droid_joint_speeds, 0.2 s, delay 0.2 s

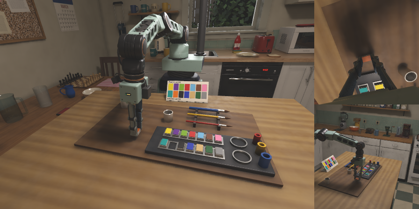R joints 5 75 23 30 -27 78 -84, 736 -10 48, 0 -7 -100, -100 -3 0, 31. Torso joints 435. Base. Camera 1168 230 383, -84 -30 -45, -32 95 -4

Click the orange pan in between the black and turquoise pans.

[-0.32, -0.08, 0.07, 0.11, -0.15, -0.31, 0.49, 0.99, 0.006, 0.000, 0.000, 0.00]
